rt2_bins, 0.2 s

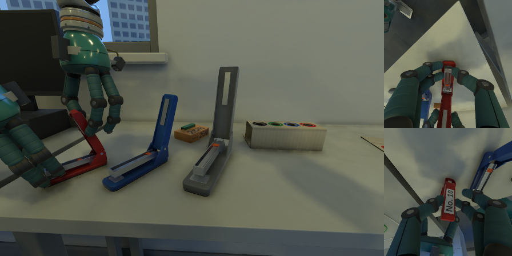R 517 79 84, -13 8 -99, -60 -80 1, 24, tips 0 -15 145, 12 34 146, -12 18 150. L 474 137 22, 14 -32 -94, 85 53 -5, 13, tips 0 14 144, 12 -17 146, -12 -14 145. Base. Head -15 18. Camera 181 -24 172, 92 -25 -31, -26 -97 0

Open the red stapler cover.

0 135 119 129 128 128 128 236 128 128 128 128 128 128 128 128 128 128 128 128 128 128 128 236 128 130 128 128 127 128 128 128 128 128 128 128 128 128
